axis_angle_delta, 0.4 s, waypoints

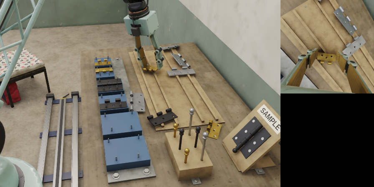R 669 -569 43, 1 -25 -97, -70 -69 17, 75. Base. Camera -481 -301 659, 82 -15 -56, -18 -98 1

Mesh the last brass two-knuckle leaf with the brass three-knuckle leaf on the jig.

position: -1.1 4.0 3.3; rotation: 0.10 -0.22 -0.97 22.9; gripper: 6.7
base: 0.0 0.0 0.0
